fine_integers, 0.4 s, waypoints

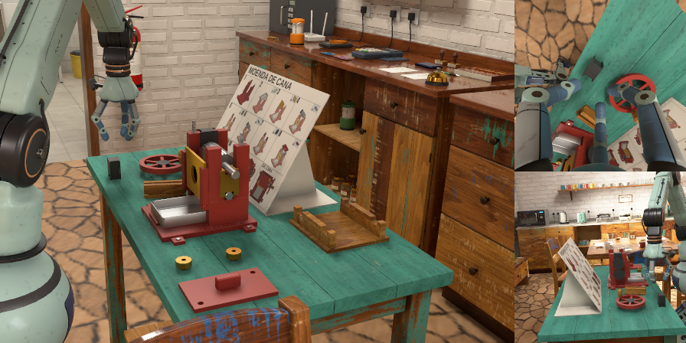R 238 465 118, 0 1 -100, 100 9 0, 39, tips 0 -40 146, 18 10 147, -18 11 146. Base. Camera -23 -994 540, 38 86 -34, 92 -39 2
23835,46494,11758,-21088,-23180,-197,3855,0,-4001,14610,1831,1037,14654,-1785,1063,14641,0,0,0

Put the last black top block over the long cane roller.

23233,47455,8329,-22496,-21819,-243,3870,0,-4054,14586,1842,1036,14650,-1767,1025,14647,-5,2,1
